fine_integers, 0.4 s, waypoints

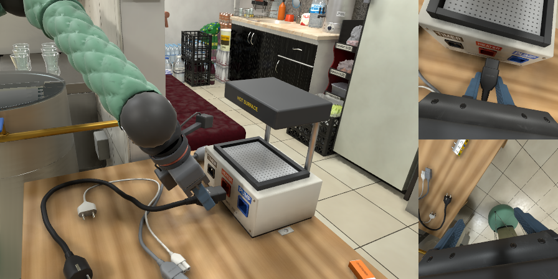R 629 127 285, 0 0 -100, 0 -100 0, 110. L 808 556 53, 38 32 -87, 64 -77 0, 32. Camera 919 50 435, -18 88 -44, 97 23 5
62879,12735,28466,31385,-6,-27,11000,80821,55560,5276,-27023,-9778,-7240,3197

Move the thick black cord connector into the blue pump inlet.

62890,12710,28474,31402,-2,-17,11000,84091,52041,5276,-27090,-9688,-7246,0
